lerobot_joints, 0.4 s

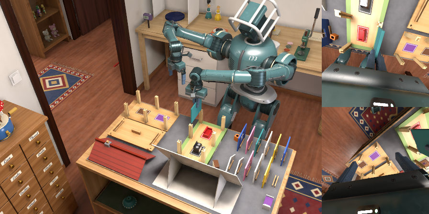R joints 123 58 -104 111 -69 97 -118, 400 -257 296, 0 1 -100, 18 98 1, 110. L joints 111 0 -106 75 -65 81 85, 458 -65 229, 0 0 -100, 25 -97 0, 5. Torso joints 433. Base. Camera 1546 820 1419, -52 -56 -65, -69 72 -6
{"right_j1.pos": 122.7, "right_j2.pos": 58.2, "right_j3.pos": -104.0, "right_j4.pos": 111.4, "right_j5.pos": -68.9, "right_j6.pos": 96.7, "right_j7.pos": -117.5, "right_grip.pos": 100, "left_j1.pos": 111.3, "left_j2.pos": 0.0, "left_j3.pos": -105.9, "left_j4.pos": 75.3, "left_j5.pos": -65.1, "left_j6.pos": 81.0, "left_j7.pos": 84.7, "left_grip.pos": 5, "t1.pos": 432.6, "forward.pos": 0.0, "left.pos": 0.0, "turn_left.pos": 0.0}

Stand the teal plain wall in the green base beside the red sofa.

{"right_j1.pos": 122.7, "right_j2.pos": 58.2, "right_j3.pos": -104.0, "right_j4.pos": 111.4, "right_j5.pos": -68.9, "right_j6.pos": 96.7, "right_j7.pos": -117.5, "right_grip.pos": 100, "left_j1.pos": 110.5, "left_j2.pos": -0.1, "left_j3.pos": -106.5, "left_j4.pos": 75.5, "left_j5.pos": -65.7, "left_j6.pos": 80.2, "left_j7.pos": 84.8, "left_grip.pos": 0, "t1.pos": 432.6, "forward.pos": 0.0, "left.pos": 0.0, "turn_left.pos": 0.0}
